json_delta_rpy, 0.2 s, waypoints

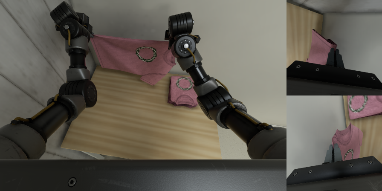R 710 -149 387, 61 -9 -79, -78 11 -62, 4. L 773 276 388, 62 -9 -78, 77 -12 62, 3. Base. Head 0 58. Camera 119 0 826, 53 0 -85, 0 -100 0

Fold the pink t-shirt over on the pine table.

{"right": {"position": {"x": 5.2, "y": -4.6, "z": 3.6}, "rotation": {"roll": -0.4, "pitch": -1.7, "yaw": 0.0}, "grip": 0.00}, "left": {"position": {"x": 5.1, "y": -4.6, "z": 3.8}, "rotation": {"roll": -0.3, "pitch": -1.7, "yaw": 0.0}, "grip": 0.00}, "base": {"forward": 0.2, "left": 0.0, "turn_left": 0.0}}
